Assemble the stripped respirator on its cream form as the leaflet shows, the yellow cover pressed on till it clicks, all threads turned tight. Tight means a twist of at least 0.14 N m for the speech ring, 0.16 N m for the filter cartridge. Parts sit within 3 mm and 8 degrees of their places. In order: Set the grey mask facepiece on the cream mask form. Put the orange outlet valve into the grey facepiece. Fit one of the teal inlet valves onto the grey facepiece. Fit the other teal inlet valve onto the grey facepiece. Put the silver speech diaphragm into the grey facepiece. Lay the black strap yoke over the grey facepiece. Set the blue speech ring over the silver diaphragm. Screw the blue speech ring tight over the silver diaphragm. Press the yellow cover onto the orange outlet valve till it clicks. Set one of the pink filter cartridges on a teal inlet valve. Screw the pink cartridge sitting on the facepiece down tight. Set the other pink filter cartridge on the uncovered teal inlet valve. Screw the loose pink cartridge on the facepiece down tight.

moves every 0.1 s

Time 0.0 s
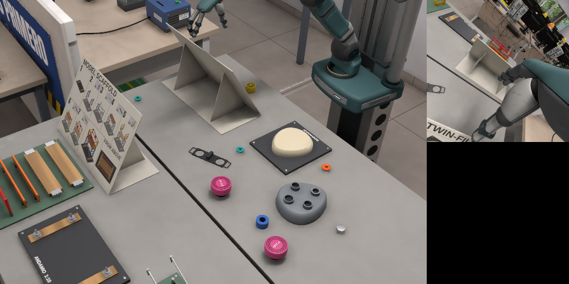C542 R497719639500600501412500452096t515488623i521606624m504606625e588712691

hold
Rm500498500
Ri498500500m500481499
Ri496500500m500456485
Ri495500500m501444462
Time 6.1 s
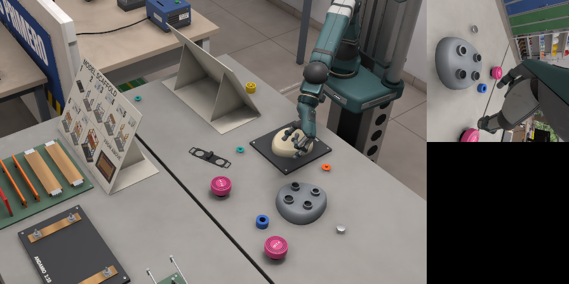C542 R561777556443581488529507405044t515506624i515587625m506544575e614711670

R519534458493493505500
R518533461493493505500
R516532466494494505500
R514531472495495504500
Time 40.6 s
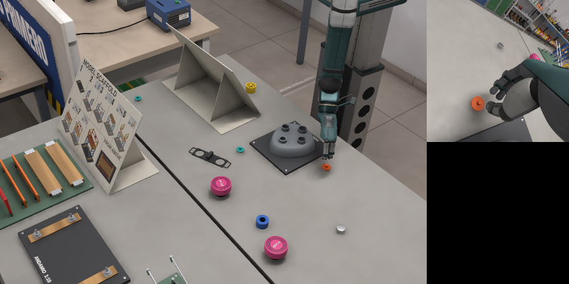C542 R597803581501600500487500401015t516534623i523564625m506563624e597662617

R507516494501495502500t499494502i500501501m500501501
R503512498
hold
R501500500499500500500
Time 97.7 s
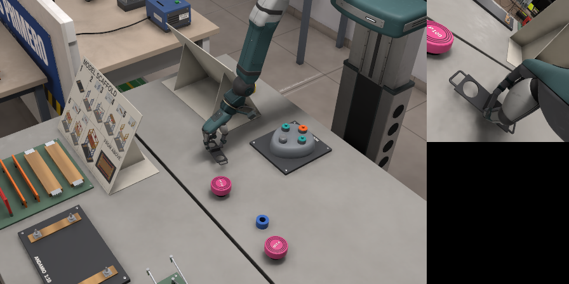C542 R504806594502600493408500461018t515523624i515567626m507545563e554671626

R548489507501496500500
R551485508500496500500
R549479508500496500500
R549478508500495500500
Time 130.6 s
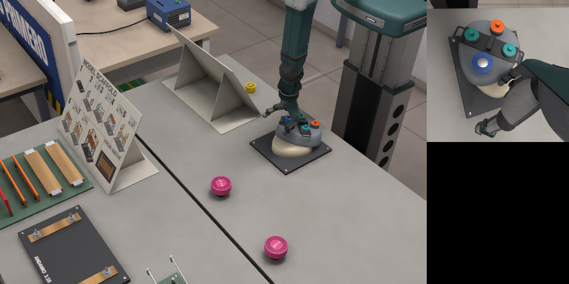C542 R556792607445580525573560467055t515499624i515594625m506544574e570645609

R513500506500557500500
R513500503500557500500
R513500500500558500500
R513500497500558500500
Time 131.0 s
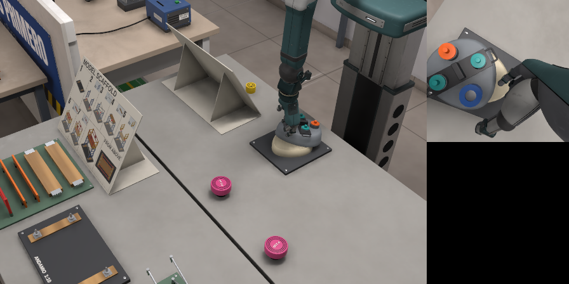C542 R563792610485580558521560423055t515499624i515594625m506544574e570645609

R513500495500558500500
R511500492500558500500
R509500489500558500500
R506500488500557500500
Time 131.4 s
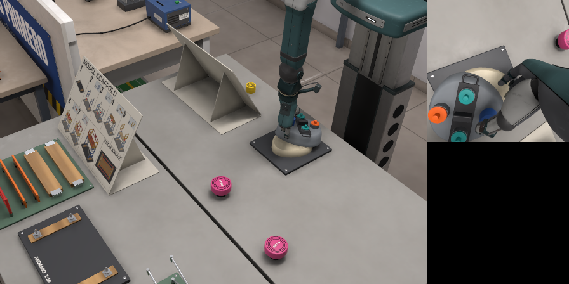C542 R570792605535580549454561435055t515499624i515594625m506544574e570645609

R503500487500557500500
R500500486500558500500
R497500486500558500500
R494500488500558500500
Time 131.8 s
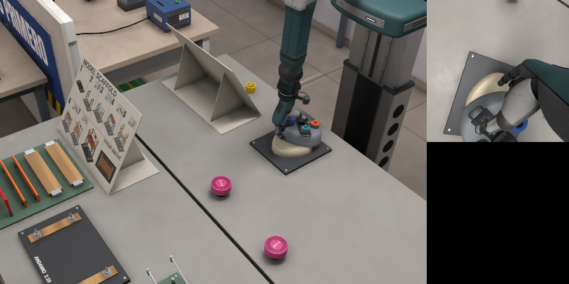C542 R570792598560579505421561495055t515499624i515594625m506544574e570646609

R492500489500558501500
R490500491500557501500
R488500493500557500500
R487501497500558500500
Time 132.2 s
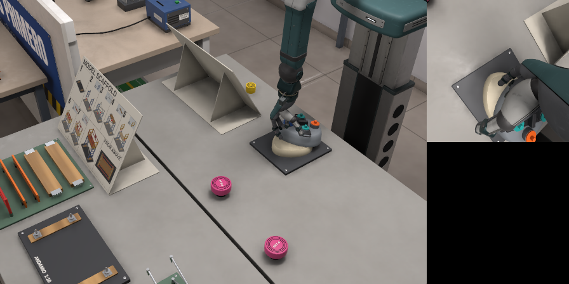C542 R565792593546580462439560551055t515499624i515594625m506544574e570645609

R487501500500558500500
R487500503500558500500
R487500505500558500500
R489500507500558500500
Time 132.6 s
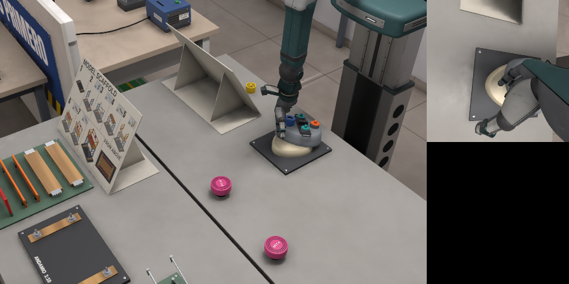C542 R558792593499580440501560580055t515499624i515594625m506544574e570646609

R491500509500553500500
R495500506500533500500
hold
hold
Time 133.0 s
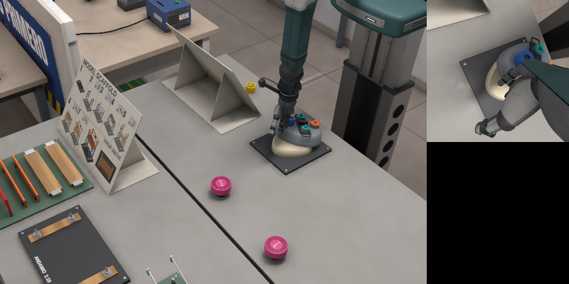C542 R554792595470580448540560569055t515499624i515594625m506544574e570646609

R500500500500500500500
hold
R500499501
R500493501
R500488499500496500500
R503491495500476500500
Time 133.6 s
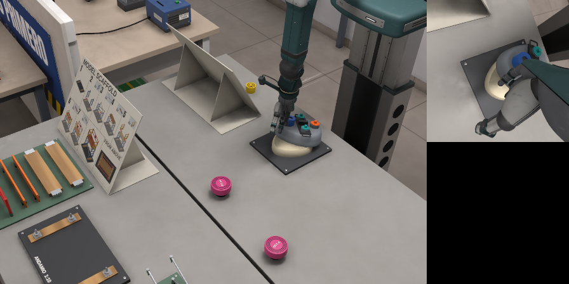C542 R555789595474580446535560572055t515499624i515594625m506544574e571643610

R507496491500454500500
R510499492500444500500
R512500494500442500500
R514500497500442500500
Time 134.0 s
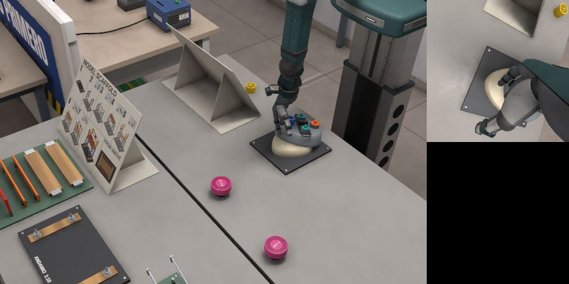C542 R561789592523580444470560574055t515499624i515594625m506544574e571642610

R514500499500443500500
R513500503500443500500
R513500506500442500500
R511500508500442500500
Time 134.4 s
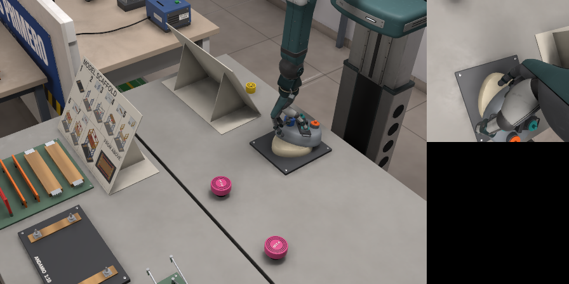C542 R568789595558580482424560524055t515499624i515594625m506544574e571642610

R509500510500443500500
R507500512500443500500
R504499514500442500500
R501499514500442500500
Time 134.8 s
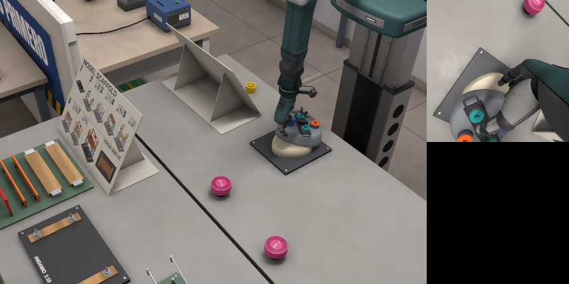C542 R571789601554580527429560464055t515499624i515594625m506544574e571642610

R498500514500442500500
R495500513500442500500
R492500512500443500500
R490500509500442500500
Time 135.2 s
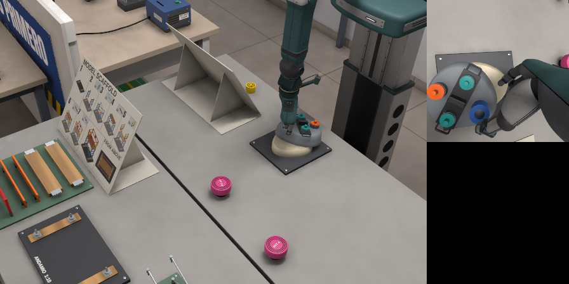C542 R566789609507580560491560420055t515499624i515594625m506544574e571642610

R488500507501442499500
R487500504501443499500
R486500502500443500500
R487500499500442500500
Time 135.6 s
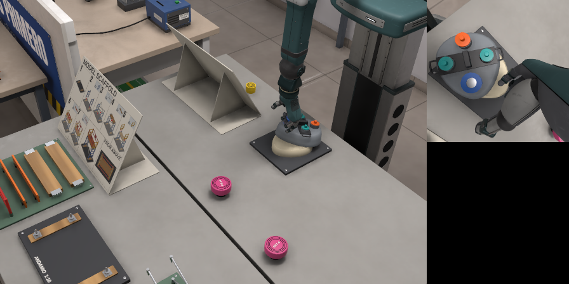C542 R559789609458580544556560443055t515499624i515594625m506544574e571642610

R487500496500442500500
R488500492500442500500
R490500490500443500500
R493502489500443500500
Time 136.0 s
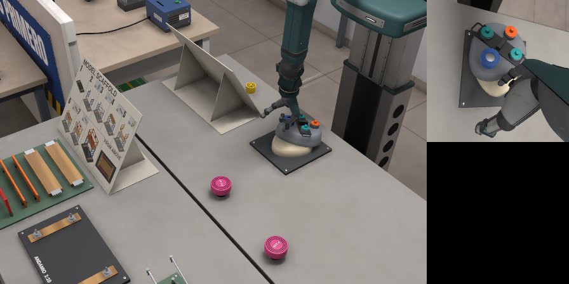C542 R553789604440580496580560506055t515499624i515594625m506544574e571642610

R495504488500446500500
R497507492500467500500
R499510497500489500500
R500507499
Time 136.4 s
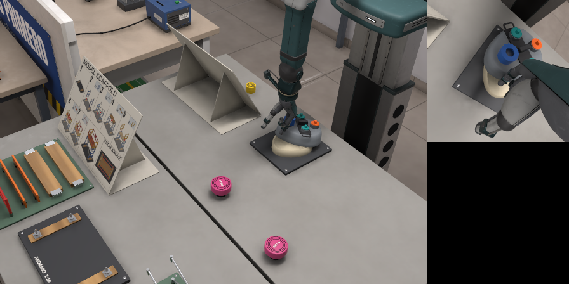C542 R552792600447580472571560537055t515499624i515594625m506544574e570645609

hold
hold
hold
R501501503500512500500
R502502506500524500500
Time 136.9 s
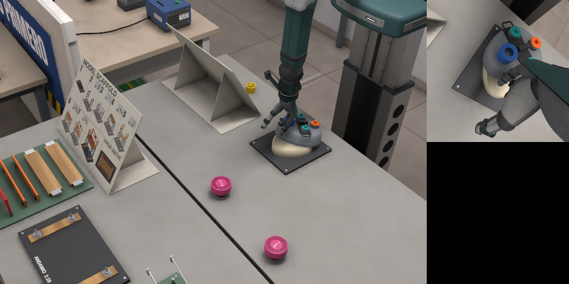C542 R553793601445580476574560532055t515499624i515594625m506544574e570646609

R502502507500528500500
R503501507500531500500
R505500509500541500500
R508500510500552500500
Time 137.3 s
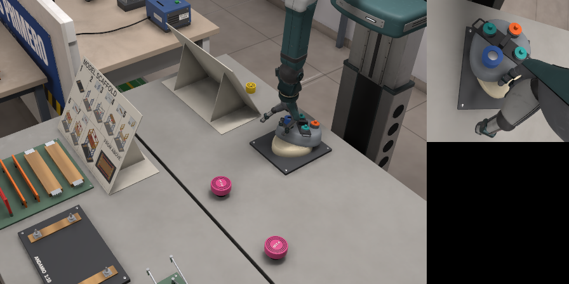C542 R553793605440580501580560499055t515499624i515594625m506544574e570646609

R511500508500556500500
R512500506500557500500
R513500503500558500500
R514500500500558500500
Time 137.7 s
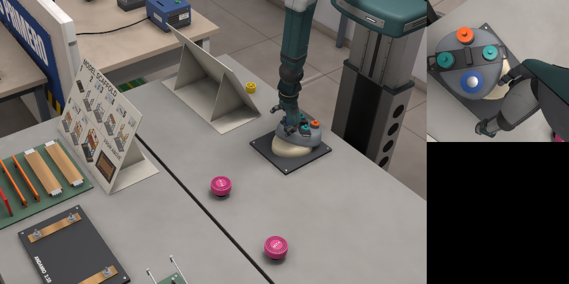C542 R560793610467580550545560434055t515499624i515594625m506544574e570646609

R513500497500558500500
R512500494500557500500
R511500491500557500500
R509500490500558500500
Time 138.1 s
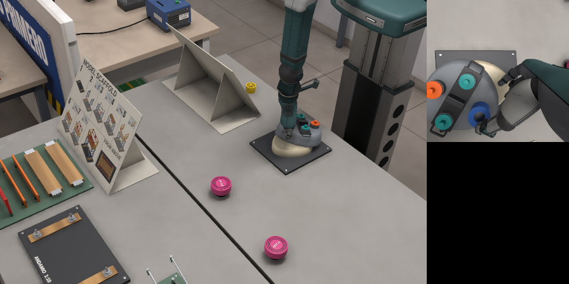C542 R568793607517580558478560423055t515499624i515594625m506544574e570646609

R506500488500558500500
R503500487500557500500
R500500486500558500500
R497500486500558500500
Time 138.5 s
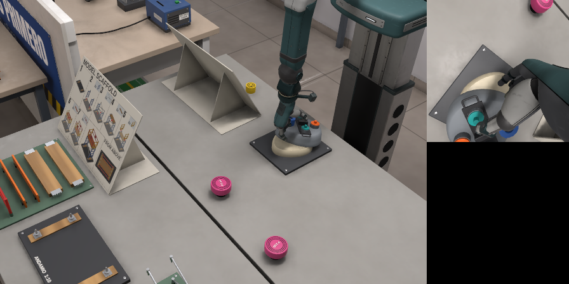C542 R571793602553579530431561461055t515499624i515594625m506544574e570646609

R494501488500558501500
R492501489500558501500
R490500491500557500500
R489500493500557500500
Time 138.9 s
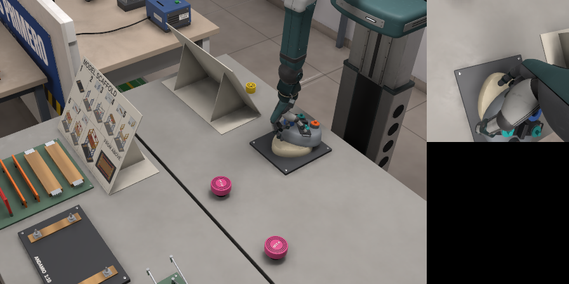C542 R567793594554580473429560537055t515499624i515594625m506544574e570647609

R487500497500558500500
R486500500500558500500
R486500502500558500500
R488500505500558500500
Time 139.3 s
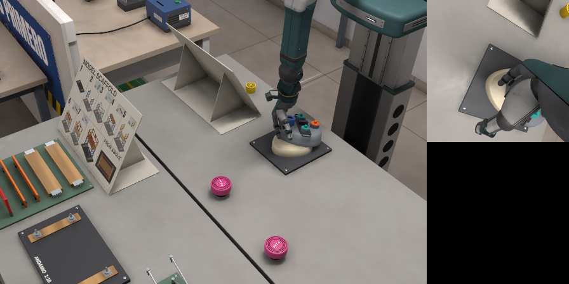C542 R560793592513580441484560578055t515499624i515594625m506544574e570647609

R490500508500557500500
R491500509500553500500
R494500506500533500500
R498501502500512500500
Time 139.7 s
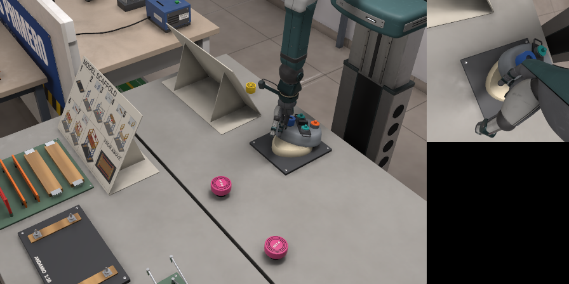C542 R554793595472580447537560571055t515499624i515594625m506544574e570647609

hold
R500500500
R500498501t500508500i500493500
R500492501t500514500i500487500
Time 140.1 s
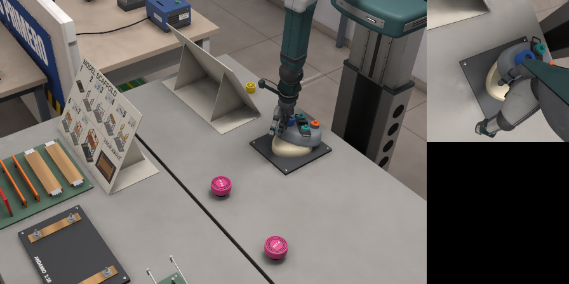C542 R554793595470580448541560569053t515501624i515593625m506544574e570647609

R501486499500496500500t500514500i500487500
R504487495500476500500t500505500i500496500
R507493492500455500500t501517499i501484499m500500498
R509497492500446500500t500503500i500495500m500500499
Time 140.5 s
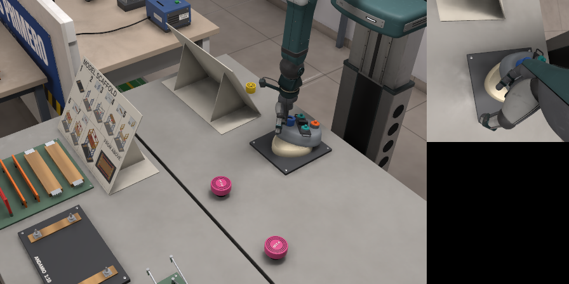C542 R557788593490580441514560579033t515514624i515580625m506544574e571642610

R511499494500444500500t501518498i502481497m500500498
R513500496500444500500t499495500i499505500m500500501
R514500499500444500500
R513500502500444500500t499491501
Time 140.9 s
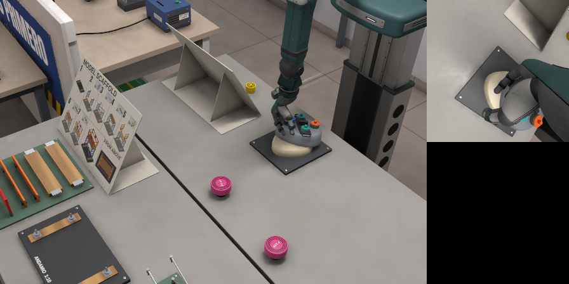C542 R564788592538580453450560562025t515519624i515574625m506544573e571642610

R512500505500444500500
R511500508500444500500
R510500510500444500500
R508500511500444500500
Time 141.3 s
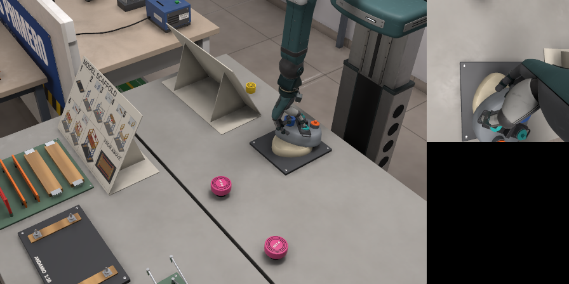C542 R569788596560580492421560511031t515515624i515578625m506544574e571642610

R505500512500444500500
R501500513500444500500
R499500513499447501500
R497503507494458509500
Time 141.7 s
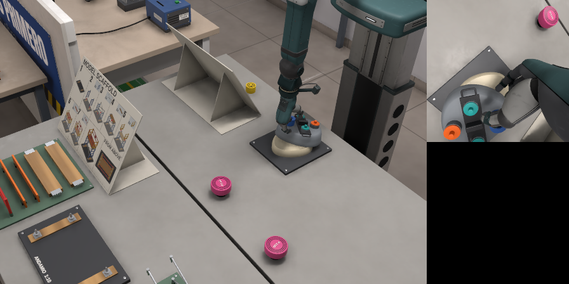C542 R570788604541580543444560442031t515515624i515578625m506544574e571642610

R497506500487469518500
R497507497484475522500
R496508497485477524500
R496510497487478526500
